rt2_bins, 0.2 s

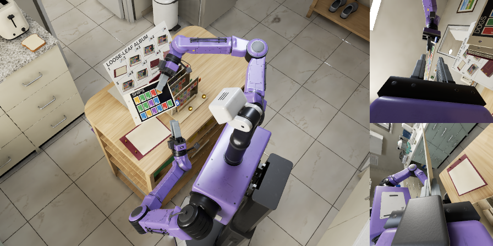R 481 -205 310, 2 88 -47, 63 -38 -68, 7. L 367 -140 187, 51 -54 67, 57 -37 -73, 30. Base. Camera 19 495 1453, 21 -45 -87, -88 -47 3

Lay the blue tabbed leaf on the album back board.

0 130 137 125 132 134 124 255 128 128 128 128 128 128 175 128 128 128
